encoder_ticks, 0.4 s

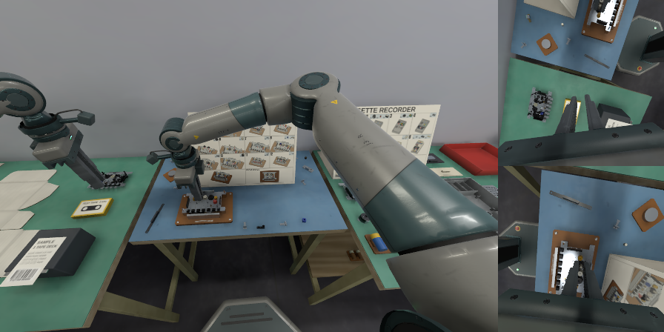R joints 99 -4 -105 91 -81 75 4, 509 155 57, 0 0 -100, 100 -1 0, 12. L joints 127 69 -121 115 -78 88 -24, 497 431 171, 0 0 -100, -92 -40 0, 20. Torso joints 630. Base. Camera 137 -3 558, 71 -5 -70, -7 -100 0
3172,1997,858,3083,1124,2899,2091,12,3489,2838,667,3359,1163,3049,1769,20,630,0,0,2048

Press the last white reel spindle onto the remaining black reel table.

3205,2090,886,3183,1136,2925,1959,15,3408,2728,681,3370,1150,2961,1832,20,630,0,0,2048
